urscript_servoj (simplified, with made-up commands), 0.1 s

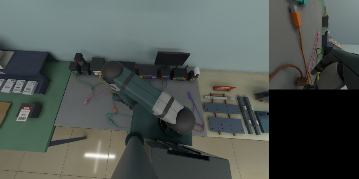R joints -64 73 129 -82 -55, 262 378 39, 67 27 -69, -27 96 10, 16, tips 15 25 124, 15 69 125, 7 43 74. Torso joints 778. Base. Head 9 69. Camera -5 182 903, 36 5 -93, 15 -99 0
servoj([-1.1256, 1.2712, 2.2467, -1.4384, -0.9631])
rq_move(214)
set_thumb([0.015, 0.025, 0.124])
set_index([0.015, 0.069, 0.125])
set_middle([0.007, 0.043, 0.074])
set_torso([0.778])
set_base([0.000, 0.000, 0.0000])
set_head([0.1490, 1.2001])

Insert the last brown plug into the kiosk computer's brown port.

servoj([-1.1188, 1.2902, 2.2436, -1.4756, -0.9450])
rq_move(220)
set_thumb([0.015, 0.027, 0.124])
set_index([0.015, 0.066, 0.125])
set_middle([0.006, 0.044, 0.073])
